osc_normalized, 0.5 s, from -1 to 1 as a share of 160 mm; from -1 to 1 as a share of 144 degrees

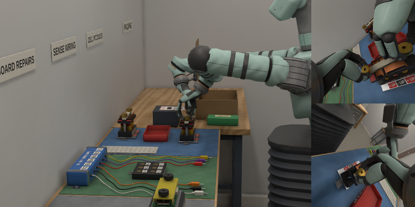R 545 -13 105, -1 0 -100, -60 80 1, 18, tips 13 25 104, 20 56 105, 5 56 105. L 516 88 106, 1 0 -100, -86 -52 -1, 18, tips 12 -24 104, 19 -55 105, 5 -54 104. Base. Camera -158 1971 588, 39 -90 -21, -92 -39 -2

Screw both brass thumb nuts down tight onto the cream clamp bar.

[-0.005, -0.009, 0.000, -0.006, -0.001, -0.322, 0.95, -0.004, -0.018, 0.010, 0.001, 0.003, 0.007, -0.003, 0.008, 0.008, -0.015, 0.000, -0.004, -0.002, 0.005, -0.318, 0.95, -0.011, 0.041, 0.022, 0.001, -0.013, 0.011, 0.005, -0.013, 0.014, 0.000, 0.000, 0.000]
